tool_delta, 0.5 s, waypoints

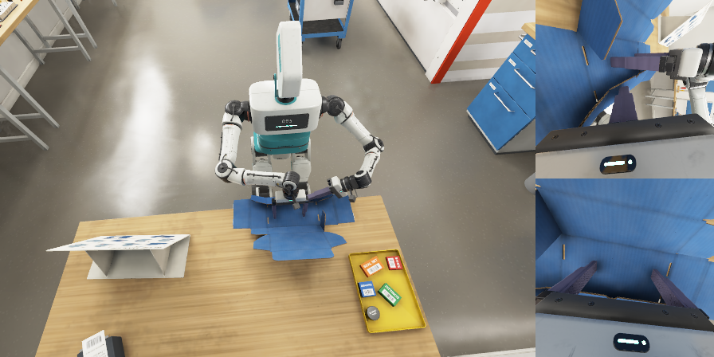R 76 1144 534, 1 99 -12, -100 0 -7, 128. L 176 1107 606, -85 52 -6, -52 -85 -4, 0. Base. Camera 1960, -2 84 54, 100 2 0

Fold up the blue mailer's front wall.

R497500512500499499501 L426472462502501499501 B500500500
